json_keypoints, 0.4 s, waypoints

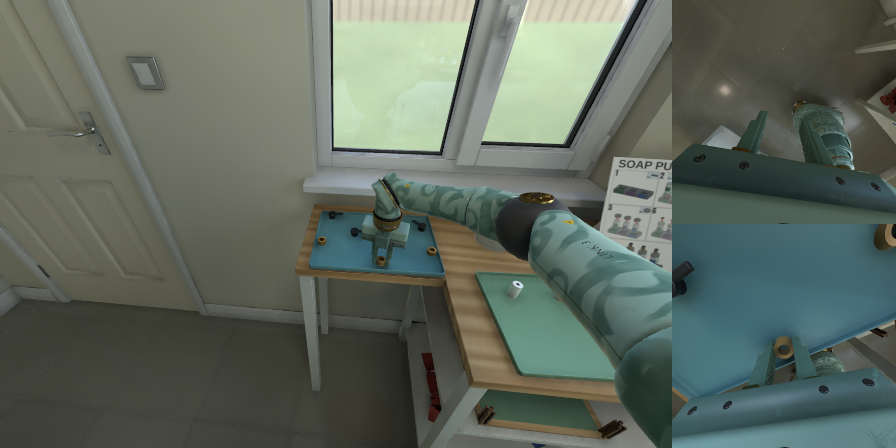R 610 -368 25, 0 0 -100, -69 -72 0, 24. L 402 403 226, 0 1 -100, -1 -100 -1, 46. Base. Head -24 37. Camera 168 -35 553, 73 -33 -60, -41 -91 0
{"right": {"points": [609.8, -367.4, 145.2, 625.5, -351.7, 25.2, 595.0, -383.6, 25.1]}, "left": {"points": [401.0, 402.3, 346.5, 401.3, 370.0, 226.3, 401.7, 435.9, 226.7]}, "base": [0.0, 0.0, 0.000], "head": [-0.421, 0.648]}

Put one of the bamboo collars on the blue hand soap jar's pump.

{"right": {"points": [610.1, -370.4, 226.9, 617.5, -363.2, 106.9, 603.4, -378.0, 106.9]}, "left": {"points": [400.7, 402.4, 346.6, 401.1, 370.0, 226.4, 401.4, 435.9, 226.8]}, "base": [-0.1, -0.1, 0.000], "head": [-0.420, 0.648]}
